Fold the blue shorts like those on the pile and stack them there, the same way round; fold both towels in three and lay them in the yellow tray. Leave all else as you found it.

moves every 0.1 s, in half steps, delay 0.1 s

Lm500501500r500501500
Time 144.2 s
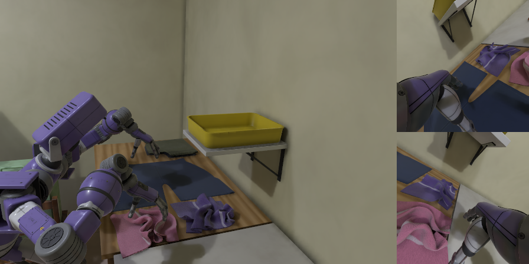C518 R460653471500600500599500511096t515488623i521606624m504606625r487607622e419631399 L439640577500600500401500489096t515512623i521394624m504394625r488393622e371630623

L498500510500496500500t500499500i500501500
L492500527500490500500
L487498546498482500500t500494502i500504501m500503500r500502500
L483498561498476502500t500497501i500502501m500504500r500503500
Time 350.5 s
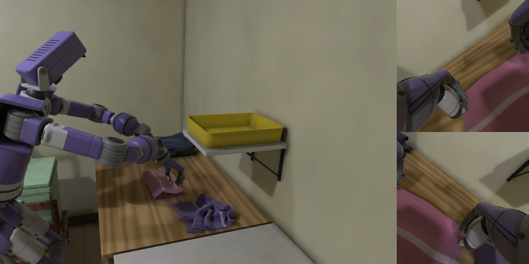C518 R474669568499600499594502535011t515535623i521562625m504563625r487562622e426602491 L454669614499600500406499465009t516463622i521440624m504438624r488438622e364604635

R472512502508500483500t500500501i500497501m500496500r500497500 L476510477506500483500t499502502i500502501m500504501r500503500
R476520502506500487500i500498501 L481520481504500485500t500501501i500500501m500501500
R482526501504500489500t500500501m500499501 L486526488504500489500t501486495i500509497m500505498
R492526501503500493500t501511497i500494498m500497499 L493526495503500493500t500499500i500501500m500502500
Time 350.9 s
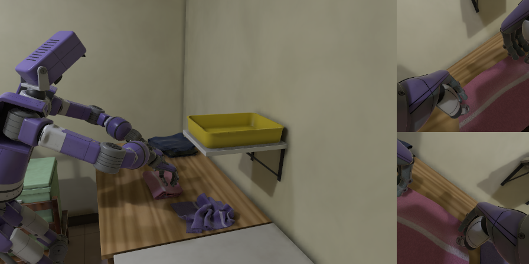C518 R469672568510599504593489535009t515535624i521560626m504559625r487559622e424606487 L450672609511599504407511465010t515465624i521440625m504439625r487441622e359608637

R498524500t499500500i500499500m500499500e497508505 L498524498t500492498i500505499m500503500
R500520500t500498500 L500520500t502486494i499509497m501505498
R500512500 L500514500t500504502i500498501m500500501
R500508500t500498501 L500508500m500498501
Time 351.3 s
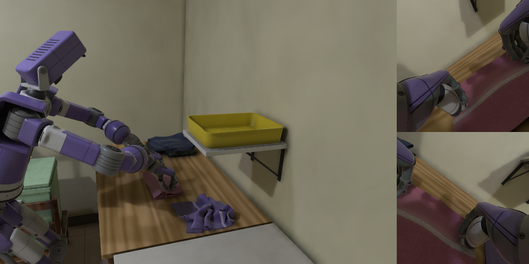C518 R468677568512599505593487535006t515536624i521558625m504558625r487559622e423608487 L449677609513599504407514465000t516455621i520446624m504444624r487441622e358611636

R500502500
Lm500499500
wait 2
R500502500 L500502500
hold
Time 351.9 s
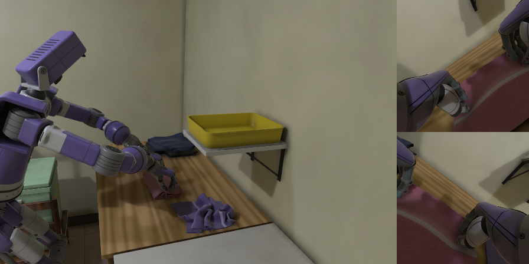C518 R468677568512599505593487535008t515535625i521558625m504558625r487559622e423609487 L449677609513599504407513465008t515464625i521442626m504441625r487441622e358611636

R500502500
R500502500
R500504500
L500502500
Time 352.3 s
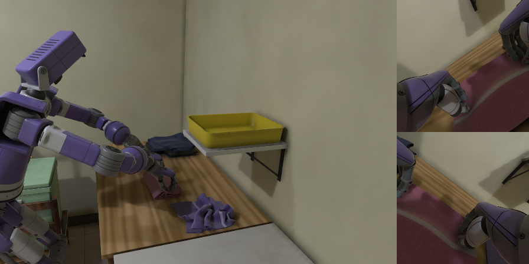C518 R468678568512599505593487534008t515535625i521558625m504558625r487559622e423609487 L449678609513599505407514465008t515464625i521442626m504441625r487441622e358612636

R502504500
hold
R500502500
R500502500
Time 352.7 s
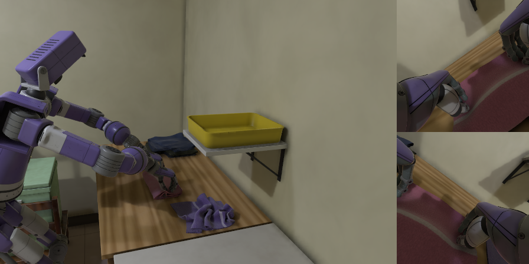C518 R469679568512599505593487535008t515535625i521558625m504558625r487559622e423609487 L449678609513599505407514465008t515464625i521442626m504441625r487441622e358612636

hold
R500502500 L500502502
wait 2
L500500500
Rt500497499i500502500m500503500r500502500 Lt500503500i500498500m500498500r500498500
R502502502 L502500500
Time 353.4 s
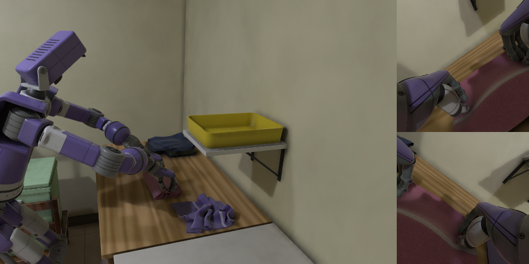C518 R469679568512599505593487535008t515535625i521558625m504558625r487559622e423609487 L449678609513599505407514465008t515464625i521442626m504441625r487441622e358612636

R504502501t500497499i500502500 L504500501
R507502503t500495500i500503500m500503500r500503500 L507500503t500504500i500497500m500497500r500497500
R507502503t500494500i500504500m500503500r500504500 L507500503t500502500i500498500m500498500r500498500
R507502503t500493500i500505500m500504500r500505500 L506500501t500505500i500495500m500495500r500495500
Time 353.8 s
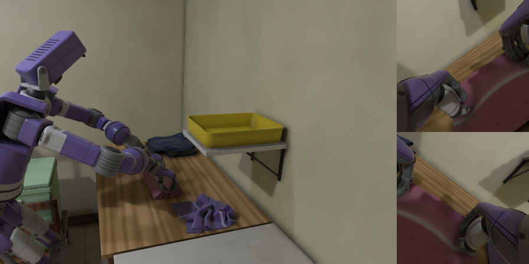C518 R470679569512599505593487534017t515530624i521562625m504562625r487563622e423610488 L450678610513599504407513465016t515469625i521438626m504438625r487437622e359612636

Rt500494500m500504500 L506502501t500502500i500498500m500498500r500498500
R504500501t501493501i500504500m500504500r500504500 L506502501t500506500i500495500m500495500r500495500
R506500501t501493501i500504500m500504500r500504500 L504500501t500503500i500498500m500499500r500499500
R507502503t501492501i500504500m500504500r500504500 L505500503t500508499i500495500m500495500r500495500
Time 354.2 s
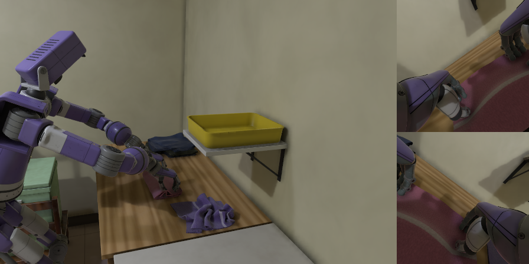C518 R471679569512599505593487535026t515525624i521566625m504567625r487567622e423610489 L452678610513599505407513465023t515473625i521434626m504434625r487433622e359612635

R504502501t500493500i500504500m500504500r500504500 L507502503t500504499i500498500m500498500r500498500
R504502501t500493500i500504500m500504500r500504500 L506500501t500509499i500494500m500494500r500494500
R504500501t500493500i500504500m500504500 L504500501t500506500i500497500m500497500r500497500
R505500503t500492500i500504500m500504500r500504500 L504500501t500508500i500494500m500494500r500494500
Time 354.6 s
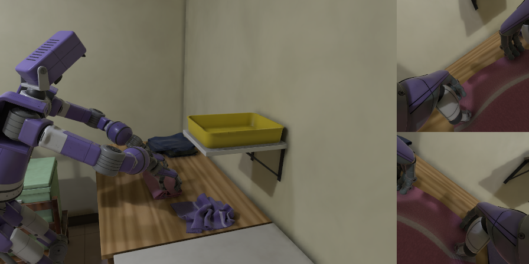C518 R472679569512599505593487534038t515519624i521572625m504572625r487573622e423609490 L453678610513599505407514465037t515480623i521429626m504429625r487428622e360612635

R507502503t500492500i500504500m500504500r500504500 L505502503i500497500
R507502503t500493500i500504500m500504500r500504500 L507500503t500508500i500495500m500495500r500495500
R504500501t500493500i500504500m500504500r500504500
R504500501t501493501i500504500m500504500r500504500 L504502501t500507500i500495499m500496500r500496500
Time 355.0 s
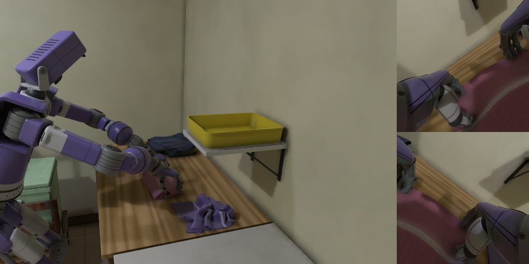C518 R473679570512599505593487534048t515513624i521576625m504576625r487577622e423609490 L454678611513599504407514465047t515486624i521424626m504424625r487423622e360612634

R506502501i500503500m500504500 L504502501i500497500m500497500
R507502503t500494500i500504500m500504500r500504500 L506500501t500506500i500495500m500495500r500496500
Rt500494500i500504500m500504500r500504500 L507500503r500497500
R504502501t500494500i500504500m500504500r501504500 L507502503t500506501i500494500m500495500r500495500
